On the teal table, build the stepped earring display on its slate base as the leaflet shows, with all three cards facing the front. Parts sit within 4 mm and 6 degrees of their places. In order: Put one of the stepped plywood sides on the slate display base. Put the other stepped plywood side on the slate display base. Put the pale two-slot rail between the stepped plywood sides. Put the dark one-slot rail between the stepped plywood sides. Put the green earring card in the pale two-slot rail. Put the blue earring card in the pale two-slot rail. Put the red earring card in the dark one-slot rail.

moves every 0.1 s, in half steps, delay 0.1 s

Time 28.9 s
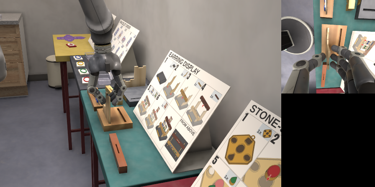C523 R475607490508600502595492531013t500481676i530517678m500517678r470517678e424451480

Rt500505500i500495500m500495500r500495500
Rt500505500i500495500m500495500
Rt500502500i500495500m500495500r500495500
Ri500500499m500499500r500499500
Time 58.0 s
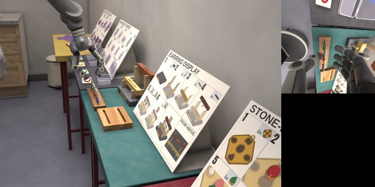C523 R448608563530595490591474533036t500469676i530528678m500529678r470529678e371474526

hold
hold
hold
R500506498t500506500i500492500m500495500r500494500
R500514498i500490500
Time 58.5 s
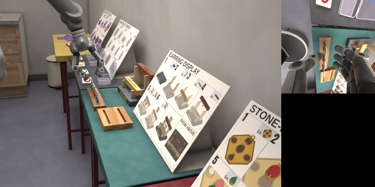C523 R448609563530595490591475533036t500469676i530528678m500529678r470529678e372474526

R500524500t500506500i500495500m500495500r500494500
R498530500t500506500i500495500m500495500r500494500
R500526500t500505500i500498500m500495500r500495500
R500518500t500502499i500499500m500499500r500499499
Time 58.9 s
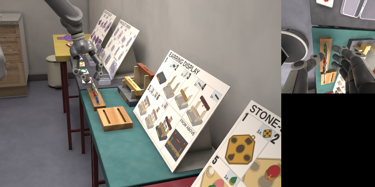C523 R448614563530595490591475533025t500475676i530521678m500523678r470522678e372477528

R500508500t500505498i500497499m500498499r500497499
Rt500501500i500499500m500498500r500499500
hold
hold
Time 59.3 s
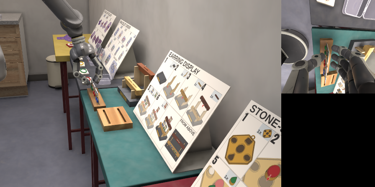C523 R448616563530595490591475533017t500480675i530518678m500520678r470519678e373479529

Rt500503500i500497500m500497500r500496500
Rt500505500i500495500m500495500r500494500
Rt500505500m500495500
Rt500505500i500495500m500495500r500494500
Rt500505500i500495500m500495500r500494500
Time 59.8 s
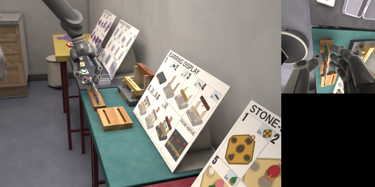C523 R448616563530595490591475533010t500483676i530515678m500515678r470514678e373479529

Rt500505500i500495500m500495500r500494500
Rt500505500i500495500m500495500r500495500
Rt500501500i500499500m500499500r500499500
Rt500503498i500499499m500499499r500498498
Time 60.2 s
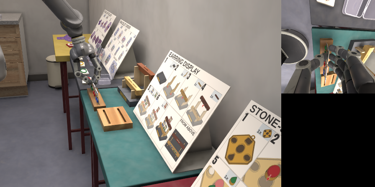C523 R448616563530595490591475533000t500487676i530509678m500510678r470509679e373479529

Rt500506497i500498499m500498499r500497498
R500498500t500507496i500497498m500497498r500496498
R500488500
R504476497i500496499m500497499r500496499
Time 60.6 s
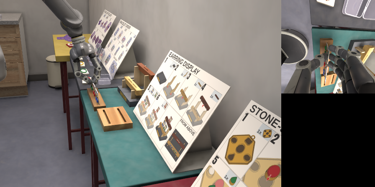C523 R448615563530595490591475533000t500488675i530509677m500510678r470508678e373478528

R517462495t500507498i500497499
R539450491
R570452484500500502500
R598460478498498502500
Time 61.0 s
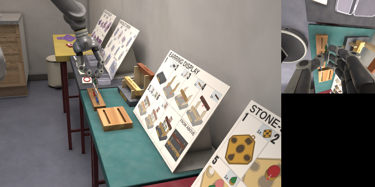C523 R454607562530595490591474533000t500488676i530509678m500510678r470508678e375474526

R611466475498498502500
R611468475498498502500
R609468476500498502500
R607468476500498502500
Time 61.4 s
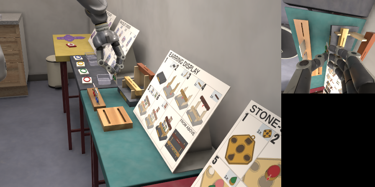C523 R478599556528595490591477535000t500489676i530509678m500510678r470508678e391471523

R594478478
R574490481500498500500
R543504491
R516512497
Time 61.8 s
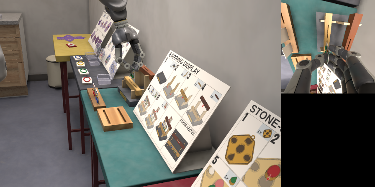C523 R497595552527596490591478536000t500489676i530509678m500510678r470508678e405473520

R500512500
R500506500
R500504500
hold
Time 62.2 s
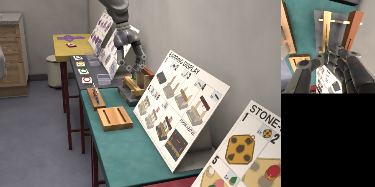C523 R497598552528596490591478536000t500489676i530509678m500510678r470508678e407475521

hold
hold
hold
R500502498498498502500
R500506498499498504500
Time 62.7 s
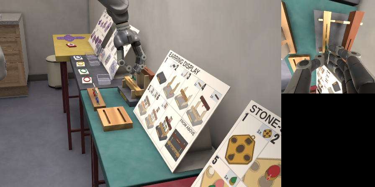C523 R497598552528596490590478536000t500489676i530509678m500510678r470508678e407475521

R502508500
R502506500
R498506500e497508507
R498506500
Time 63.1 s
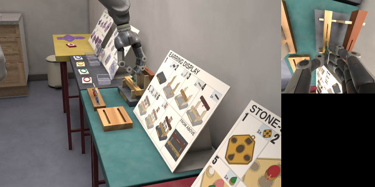C523 R498599552526596490591479537000t500489676i530509678m500510678r470508678e409476521

R500508500
R502510500
R500510500
R498510500
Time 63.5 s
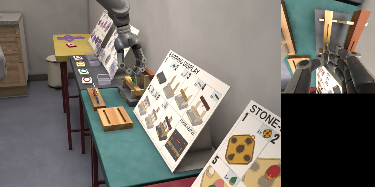C523 R497601552526596490591479537000t500489676i530509678m500510678r470508678e408477522

R500508498
R502508498
R500504500
hold
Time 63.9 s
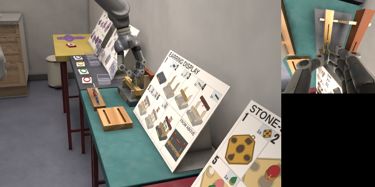C523 R497603552526596490591479537000t500489676i530509678m500510678r470508678e409478522

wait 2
Rt500503498i500498499m500498499r500498499
Rt500499500i500499500m500499500r500499500
Rt500498500i500502500m500502500r500502500
Rt500497500i500503500m500503500r500503500
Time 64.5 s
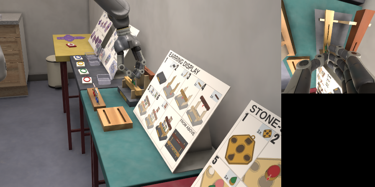C523 R497603552526596490591479537000t500488676i530510678m500510678r470508678e409478522

Rt500497500i500505500m500505500r500505500
Rt500494500i500507500m500507500r500508500
Rm500505500
hold
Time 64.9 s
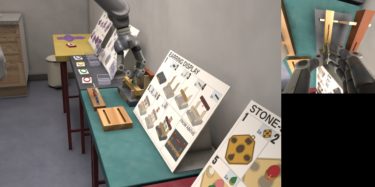C523 R497603552526596490591479537007t500484676i530514678m500514678r470513678e409478522

hold
hold
R500494500
R500484500
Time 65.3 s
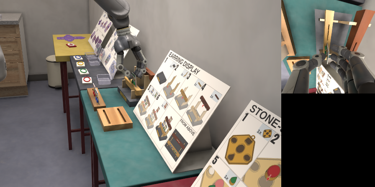C523 R497603552526596490591479537013t500481676i530518678m500517678r470518678e409478522

R498470498
R493456493502500502500
R472462480509500503500
R441486461517502503500
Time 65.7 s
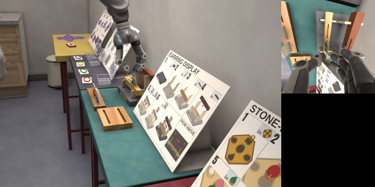C523 R496596551526596492591479537013t500481676i530518678m500517678r470518678e407474520

R418510447521502507500
R407522441526500508500
R414524446525500506500
R432518457519502505500
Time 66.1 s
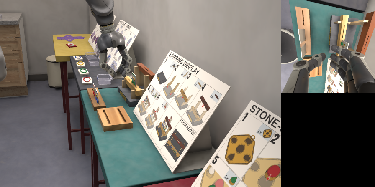C523 R476599539522597510592476532013t500481676i530518678m500517678r470518678e406455502

R446516467515502506500e524470447
R450518470515500506500
R457518473513500504500
R467516475509500503500
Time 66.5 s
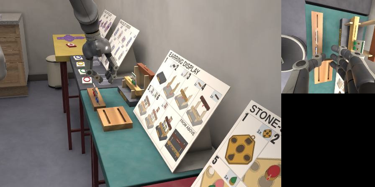C523 R464603532519596521593475528014t500481676i530518678m500517678r470518678e413449489

R471518483509500503500
R473520484509500503500
R486518488
R495516497
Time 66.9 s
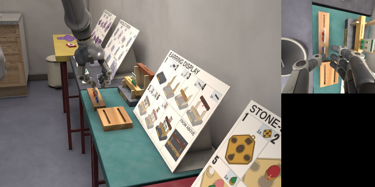C523 R459606529519595525593475527014t500481676i530518678m500517678r470518678e421449481

R498512502
R498508500
R500504498
hold
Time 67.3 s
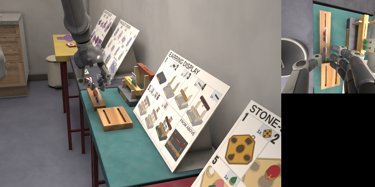C523 R459608529518595525593475527014t500481676i530518678m500517678r470518678e425451480

hold
hold
hold
R502506500
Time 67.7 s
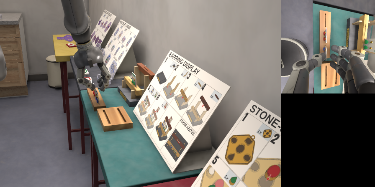C523 R459608529518595525593475527014t500481676i530518678m500517678r470518678e426451480

R502514500
R500524500
R498530500502500500500
R500528500
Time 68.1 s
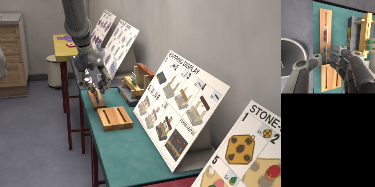C523 R459612529518595525593475527014t500481676i530518678m500517678r470518678e429454480

R500518500
R500508500
hold
hold
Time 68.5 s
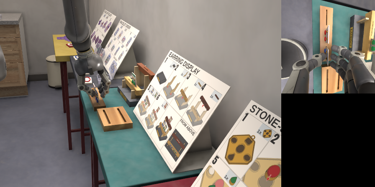C523 R459616529519595526593474527014t500481676i530518678m500517678r470518678e434457480

hold
Rt500505500i500495500m500495500r500494500
hold
Rt500505500r500494500
Rt500505500i500495500m500495500r500494500
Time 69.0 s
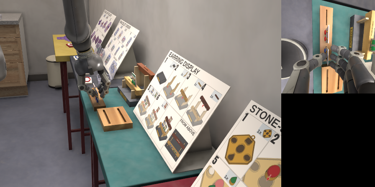C523 R459616529518595526593474527006t500484676i530514678m500514678r470513679e434457479

Rt500505500i500495500m500495500r500494500
Rt500505500i500495500m500495500
R500494500t500501500i500499500m500499500r500498499
R500486500t500503498i500500499m500499499r500498498
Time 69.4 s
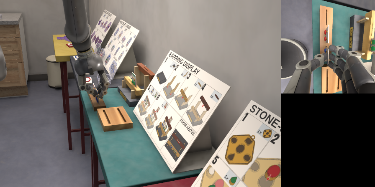C523 R459616529518595526593474527000t500487676i530510678m500510678r470509679e434457479

R500472502t500506497i500498499m500498499r500497498
R505456505t500508496i500497498m500497498r500496498
R515446518
R530446533i500496498m500496498
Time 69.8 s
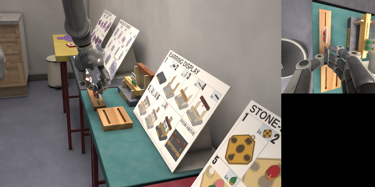C523 R460608530519595526593474527000t500488676i530510678m500510678r470508678e424451480

R542450548498500502500r500496499
R555458564498498502500
R565466572i500497499e480518550
R569476576498498500500e498528549
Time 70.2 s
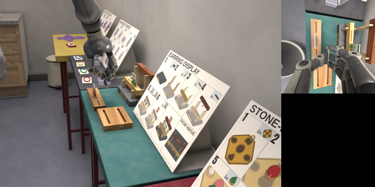C523 R468599539517595526593476528000t500488675i530510677m500510678r470508678e416450488

R570480577
R568486578500498500500
R565492572500498500500
R554502558500498500500
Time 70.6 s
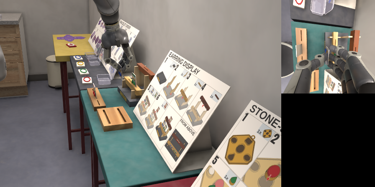C523 R485594558516596525593477530000t500488675i530510677m500510678r470508678e418460501

R540510542
R520514521502500500500
R507514505
R500510500
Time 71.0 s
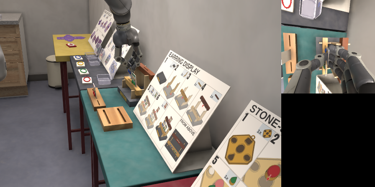C523 R492596566515596525593478530000t500488675i530510677m500510678r470508678e421465505

R498506500
hold
hold
R500500498
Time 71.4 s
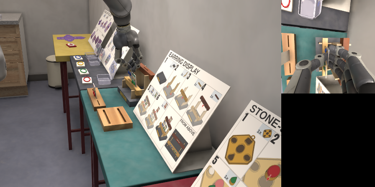C523 R492598566515596525593477530000t500488675i530510677m500510678r470508678e422466505

hold
R500500500
hold
hold
R500502500498496502500
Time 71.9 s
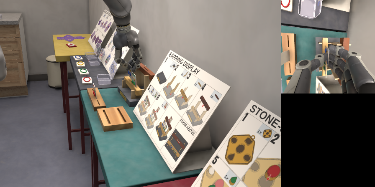C523 R492598566515596525593477530000t500488675i530510677m500510678r470508678e422466505

R500506500497492505500
R502508500
R502508500500498502500
R500506498
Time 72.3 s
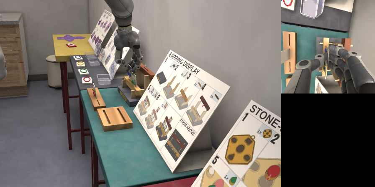C523 R492599566512596524592480534000t500488675i530510677m500510678r470508678e423467505

R500506498
R500508500
R500510500
R500510500
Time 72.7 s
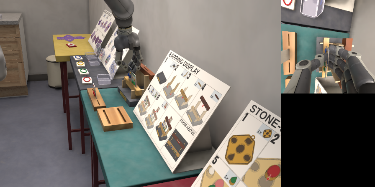C523 R492600566512596525592480534000t500488675i530510677m500510678r470508678e425468505

R500510500
R500508500
R500506500
hold
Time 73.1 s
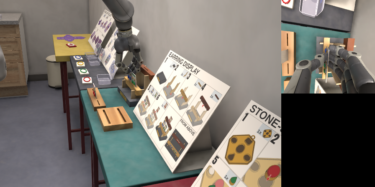C523 R492603566512596525592480534000t500488675i530510677m500510678r470508678e426470506

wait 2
Rt500503499i500499500m500498500r500498500
Rt500499500i500501500m500501500r500501500
Rt500498500i500502500m500502500r500502500
Rt500497500i500503500m500503500r500503500
Rt500496500i500504500m500504500r500504500
Rt500494500i500506500m500505500r500508500
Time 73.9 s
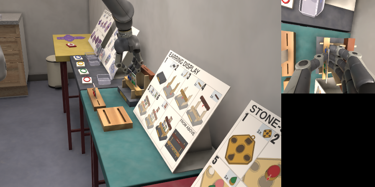C523 R492603566512596525592480534002t500487676i530512678m500512678r470510678e426470506

Ri500504500m500505500
Ri500503500
hold
hold
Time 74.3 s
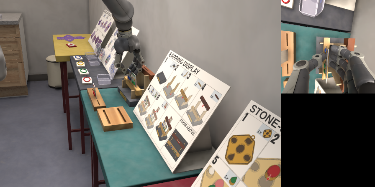C523 R492603566512596525592480534012t500481676i530517678m500517678r470517678e426470506

R500494500
R500484498
R495468497
R491454495498500498500
